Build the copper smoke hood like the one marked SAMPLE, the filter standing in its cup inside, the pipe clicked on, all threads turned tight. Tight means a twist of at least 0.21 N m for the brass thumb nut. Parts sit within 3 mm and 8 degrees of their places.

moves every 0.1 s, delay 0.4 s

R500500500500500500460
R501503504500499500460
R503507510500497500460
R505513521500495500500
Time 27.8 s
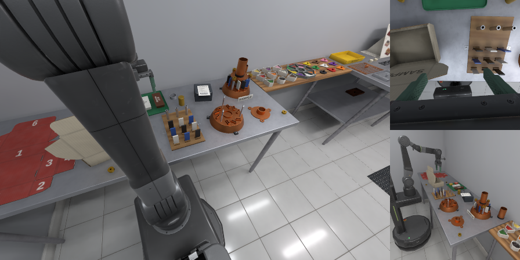C549 R440589376500600500590500543110e468506291 E474549

R506520532500492500475
R508526540500490500500
R509529546500488500500
R510530548501487500500
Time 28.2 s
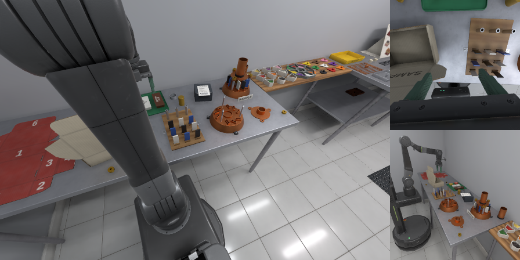C549 R442592381500600500589500546070e466506296 E474549

R511531549501487500500
R511531549501488500500
R510531549501488500500
R510530548501487500500
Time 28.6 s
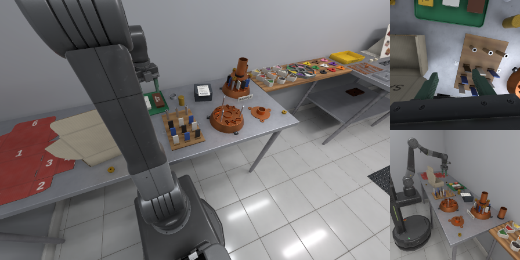C549 R445603397500600499581501559066e461509310 E474549

R510530548501487500500
R510530548501488500500
R510530548501488500500
R510530549501487500500
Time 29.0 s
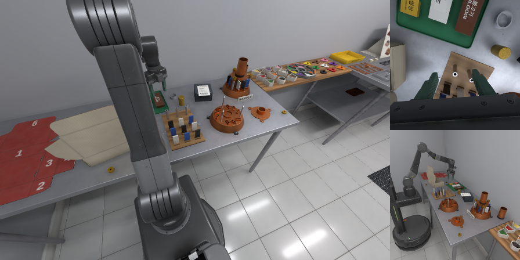C549 R450619421500600499566501575066e457521338 E474549

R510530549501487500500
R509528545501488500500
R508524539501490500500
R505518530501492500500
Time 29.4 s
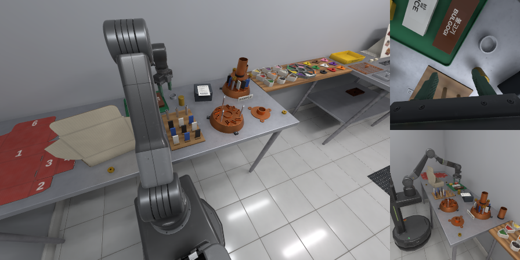C549 R455632443500600499550501586066e456537358 E474549

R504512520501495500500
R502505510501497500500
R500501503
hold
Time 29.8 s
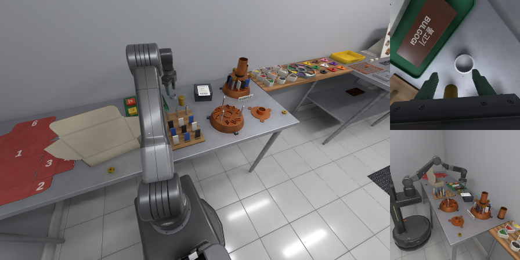C549 R459643459500600500537501593066e457551370 E474549

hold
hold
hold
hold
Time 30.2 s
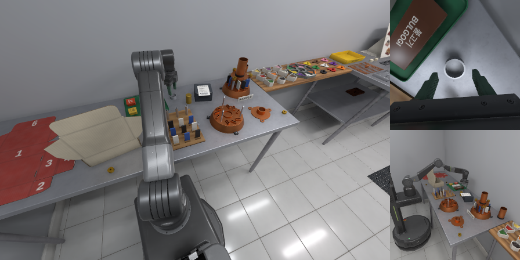C549 R459645463500600500534500594066e457558375 E474549

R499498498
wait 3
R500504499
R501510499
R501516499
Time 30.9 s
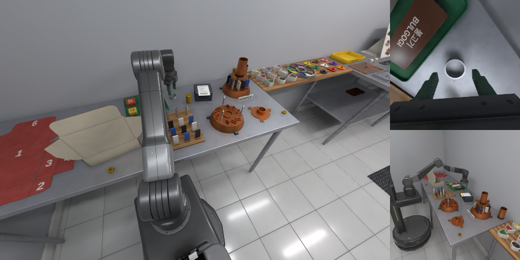C549 R459645463500600500534500594066e457558374 E474549

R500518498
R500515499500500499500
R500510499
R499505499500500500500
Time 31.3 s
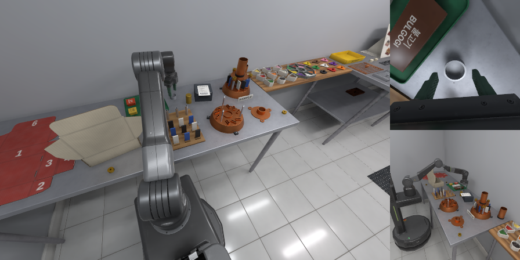C549 R460650463500600500534500594066e457560375 E474549

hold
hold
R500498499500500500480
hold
